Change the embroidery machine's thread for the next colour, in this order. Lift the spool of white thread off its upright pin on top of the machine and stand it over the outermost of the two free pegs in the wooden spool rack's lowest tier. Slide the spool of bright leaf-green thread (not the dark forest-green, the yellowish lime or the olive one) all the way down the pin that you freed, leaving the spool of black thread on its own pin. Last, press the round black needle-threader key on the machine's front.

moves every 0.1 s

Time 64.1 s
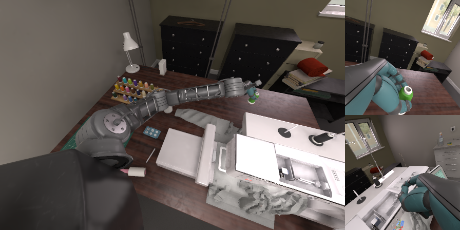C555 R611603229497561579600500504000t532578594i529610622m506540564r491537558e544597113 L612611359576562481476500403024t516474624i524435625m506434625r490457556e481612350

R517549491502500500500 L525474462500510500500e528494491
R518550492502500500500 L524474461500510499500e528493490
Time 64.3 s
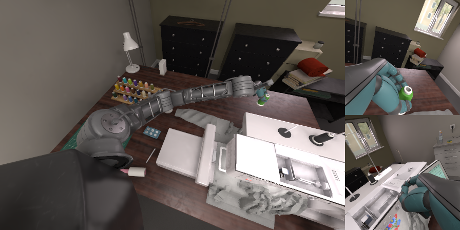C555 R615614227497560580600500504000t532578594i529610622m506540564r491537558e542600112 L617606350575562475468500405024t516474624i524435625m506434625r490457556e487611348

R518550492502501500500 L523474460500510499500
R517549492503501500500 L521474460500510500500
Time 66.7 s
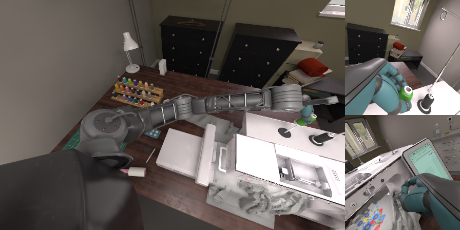C555 R626646222498556583600500503000t532578594i529610622m506540564r491537558e540609116 L634596315566565463449502414024t516474624i524435625m506434625r490457556e510605333

L500510500
L500512500t500484495m500508497
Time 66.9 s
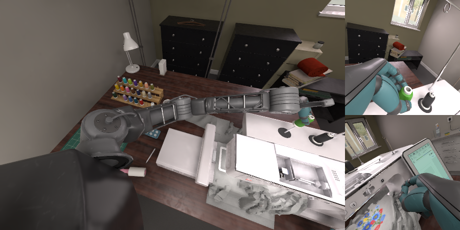C555 R626646222498556583600500503000t532578594i529610622m506540564r491537558e540609116 L634598315566565463449502414024t516474624i524435625m506434625r490457556e510606333

L500517500
L500521500
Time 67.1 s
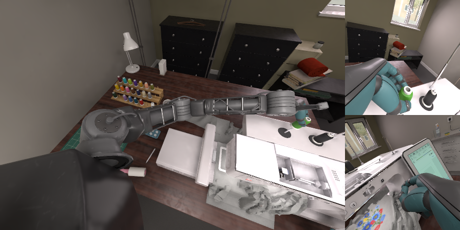C555 R626646222498556583600500503000t532578594i529610622m506540564r491537558e540609116 L634602314566565462449502414024t515474624i524435625m507434625r490457556e509608333

L499523500
L499522500e494507501
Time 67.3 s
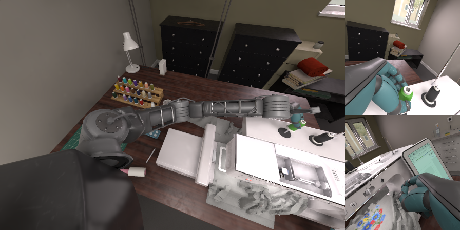C555 R626646222498556583600500503000t532578594i529610622m506540564r491537558e540609116 L634606314566565463449502414024t515474624i524435625m507434625r490457556e507610332

L500523500e494506501
L500521501
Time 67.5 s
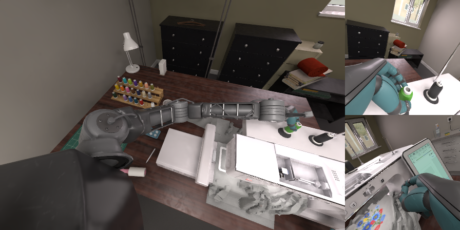C555 R626646222498556583600500503000t532578594i529610622m506540564r491537558e540609116 L634611314566565462449502414024t515474624i524435625m507434625r490457556e506612333

L500517501
L500510500
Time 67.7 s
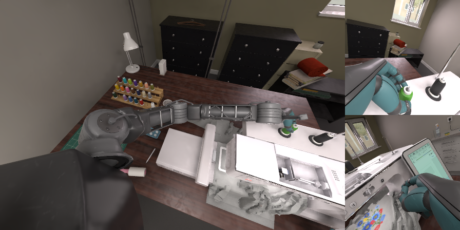C555 R626646222498556583600500503000t532578594i529610622m506540564r491537558e540609116 L634615315566565463449502414024t515474624i524435625m507434625r490457556e505613332

hold
hold
hold
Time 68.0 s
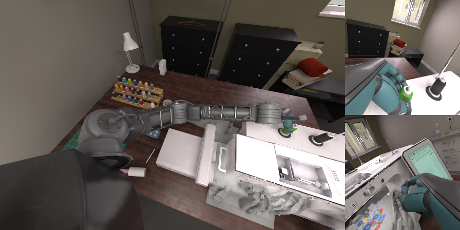C555 R626646222498556583600500503000t532578594i529610622m506540564r491537558e540609116 L634616315566565462449502414024t515473624i524435625m507434625r490457556e505614332

hold
hold
R500498505 Lt501492498i499504499m500504498
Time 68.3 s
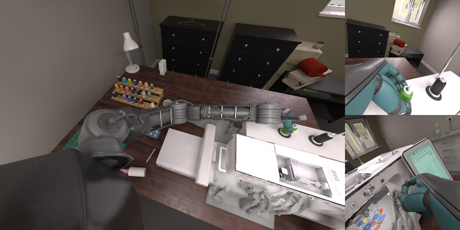C555 R626646222498556583600500503000t532578594i529610622m505540564r491537558e540609116 L634616315566565462449502414024t515473624i524435625m507434625r490457556e505614332

R501496511 Lt499500500i500501500m500501500
R501494515 Lt500502500i500498500m500498500
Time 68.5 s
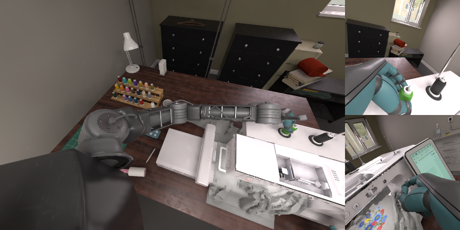C555 R627645225498556583600500503000t532578594i529610622m505540564r491537558e541610117 L634616315566565463449502414026t515475624i524434625m507433625r490457556e505614332

R501494516 Lt500504500i500496500m500496500
R501494516 L499500500t500510500i500488500m500489500r500501502
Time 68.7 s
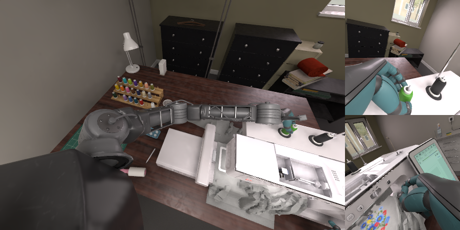C555 R627644228498556583600500503000t532578594i529610622m506540564r491537558e542611120 L634616314566565463449502414031t515477624i524432625m507430625r490457556e505614332

R502494515 L498499501t500511500i500488500m500489500r500501505
R502495515 L493493505t500507500r500501505
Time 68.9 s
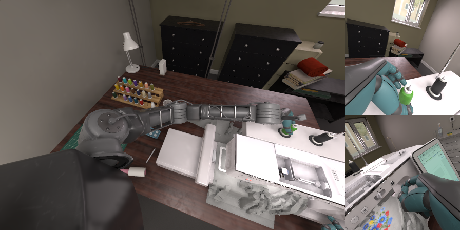C555 R627642231498556583600500503000t532578594i529610622m506540564r491537558e543612122 L634615315566565462449502414047t515485624i524422625m507422625r490458560e505614332

R502496514 L486486509i500497500m499497500r500501506
R502497512 L479479512r500501505
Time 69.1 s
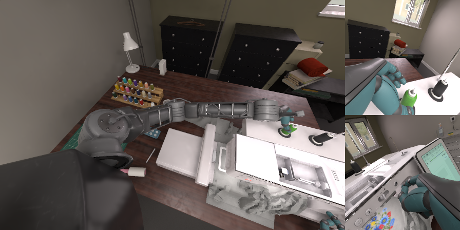C555 R628642234497556583600500503000t532578594i529610622m506540564r491537558e544613124 L630612317566565463449502414050t515486624i524421625m506421625r490459563e503613335

R503498510 L476475514r500501504
R503499509 L476474514
